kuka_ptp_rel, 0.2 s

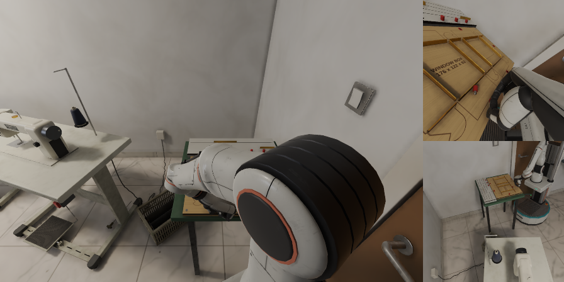R joints -11 -2 137 -60 79 113, 388 -74 813, 0 -1 -100, -23 -97 1, 0, tips 27 60 151, 27 75 154, 9 64 89, -14 61 79, -31 59 72. Torso joints 390. Base. Head -23 36. Camera 21 122 1473, 75 -32 -59, -39 -92 0

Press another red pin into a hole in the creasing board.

PTP_REL {A1 0.03, A2 -0.83, A3 -0.30, A4 -0.13, A5 1.10, A6 -1.15}
SET_thumb({thumb_x -2.0, thumb_y -16.1, thumb_z 6.8})
SET_index({index_x -3.0, index_y 16.4, index_z 7.8})
SET_middle({middle_x 0.0, middle_y -1.8, middle_z 7.6})
SET_ring({ring_x 0.1, ring_y -1.1, ring_z 5.3})
SET_little({little_x -0.7, little_y -0.9, little_z 3.9})
